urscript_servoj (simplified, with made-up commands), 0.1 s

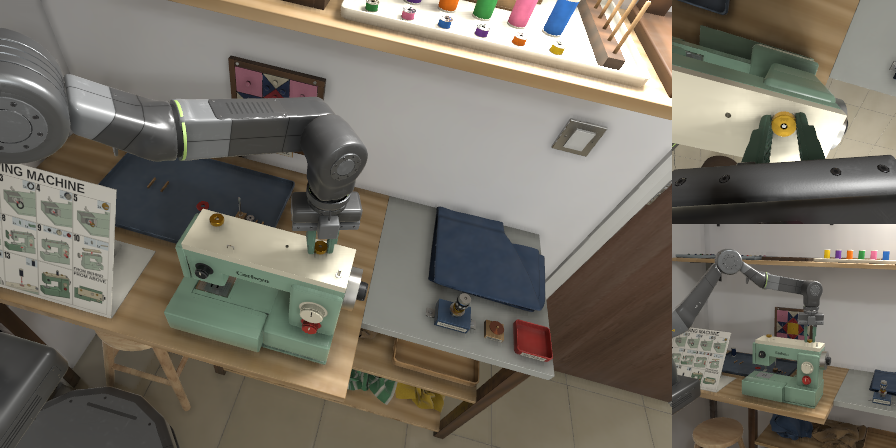R joints 50 50 50 -1 80 109, 420 -541 286, -1 0 -100, 35 -94 0, 24. Torso joints 525. Base. Camera -25 -602 892, 64 6 -77, 23 -96 12
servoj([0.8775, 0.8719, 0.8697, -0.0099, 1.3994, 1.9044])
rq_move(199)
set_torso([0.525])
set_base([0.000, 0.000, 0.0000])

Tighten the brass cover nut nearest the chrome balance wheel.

servoj([0.8785, 0.8706, 0.8714, -0.0059, 1.3958, 2.4000])
rq_move(216)
set_base([0.000, 0.000, 0.0002])
